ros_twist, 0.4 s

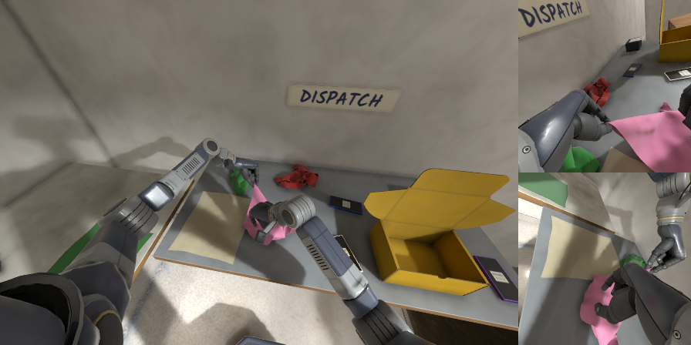R 469 76 93, 2 2 -100, 59 81 3, 15, tips 15 26 124, 15 68 126, 6 44 75, -10 40 66, -21 39 60. L 641 126 137, -14 -32 -94, -68 72 -14, 0, tips 14 -39 125, 16 -53 126, 7 -45 63, -10 -43 56, -22 -42 51. Base. Head 10 42. Camera 117 15 683, 73 13 -67, 17 -98 0

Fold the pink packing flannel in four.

right_twist: {linear: {x: 0.006, y: 0.002, z: 0.001}, angular: {x: -0.04, y: 0.03, z: 0.06}}
right_gripper: {position: 0.015}
right_thumb: {thumb_x: 0.000, thumb_y: 0.000, thumb_z: 0.000}
right_index: {index_x: 0.000, index_y: 0.000, index_z: 0.000}
right_middle: {middle_x: 0.000, middle_y: 0.000, middle_z: 0.000}
right_ring: {ring_x: 0.000, ring_y: 0.000, ring_z: 0.000}
right_little: {little_x: 0.000, little_y: 0.000, little_z: 0.000}
left_twist: {linear: {x: 0.009, y: 0.001, z: -0.017}, angular: {x: 0.02, y: -0.02, z: -0.05}}
left_gripper: {position: 0.000}
left_thumb: {thumb_x: 0.000, thumb_y: 0.000, thumb_z: 0.000}
left_index: {index_x: 0.000, index_y: 0.000, index_z: 0.000}
left_middle: {middle_x: 0.000, middle_y: 0.000, middle_z: 0.000}
left_ring: {ring_x: 0.000, ring_y: 0.000, ring_z: 0.000}
left_little: {little_x: 0.000, little_y: 0.000, little_z: 0.000}
cmd_vel: {linear: {x: 0.000, y: 0.000}, angular: {z: 0.000}}
head: {pan: 0.00, tilt: 0.00}
